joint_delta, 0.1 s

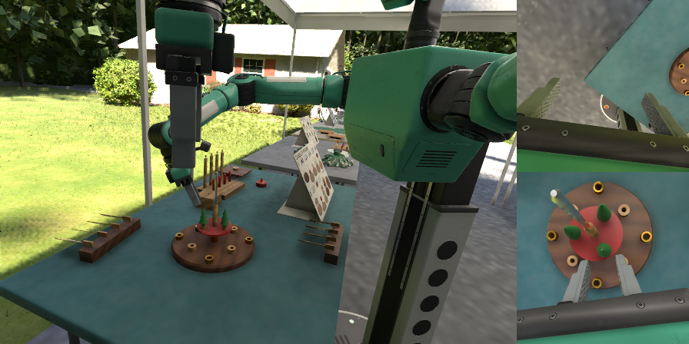R joints 88 18 -110 71 112 -86 -134, 604 -94 177, -40 -3 -92, -5 100 0, 35. L joints 114 58 -101 96 103 -97 38, 588 371 449, 0 0 -100, 0 -100 0, 110. Torso joints 699. Base. Camera 564 685 515, -17 -94 -30, -98 15 8

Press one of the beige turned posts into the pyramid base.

R511533507525521539620500 L500499500500500500500500
